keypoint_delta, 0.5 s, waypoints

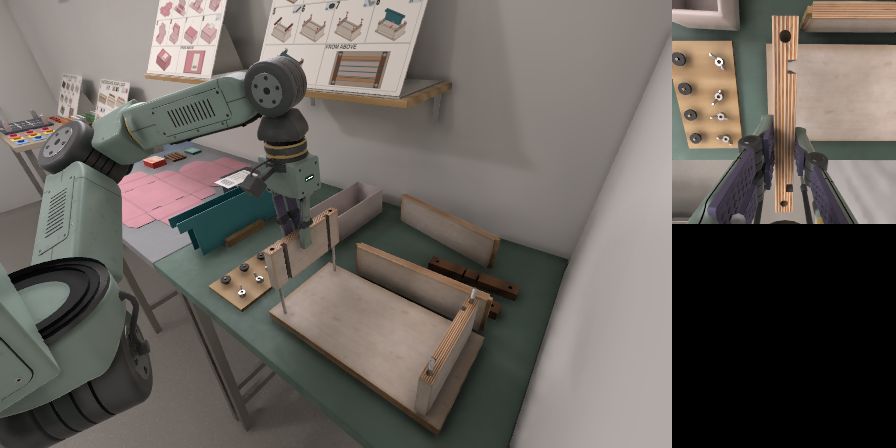R -82 315 459, 1 100 -1, 78 -1 -63, 17. Base. Camera 478, -3 54 84, 100 5 0

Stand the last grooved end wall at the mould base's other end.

R500566500513501489487501510 B500500500
